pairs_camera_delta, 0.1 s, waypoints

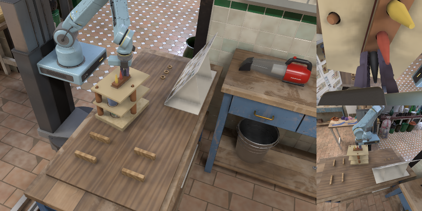R -151 -153 1347, -1 73 68, -100 -5 3, 13. Base. Camera 1049, 4 -73 -68

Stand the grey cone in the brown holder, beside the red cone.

position x=+0 y=+0 z=+0 rotation rx=+0.1 ry=-0.1 rz=+0.0 grip=+13 | base forward=+0 left=+0 turn_left=+0.0
